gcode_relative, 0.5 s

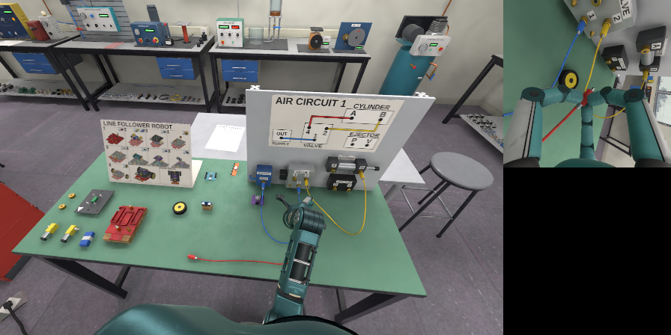R 543 153 118, 80 -4 -60, 41 -70 58, 10, tips 0 -16 137, 8 5 135, -12 7 137. Base. Head 41 46. Camera 91 52 772, 53 45 -72, 65 -76 0

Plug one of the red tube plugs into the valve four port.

G91 G1 X36.6 Y71.6 Z-11.2 A-5.9 B1.0 C19.2 S0.0
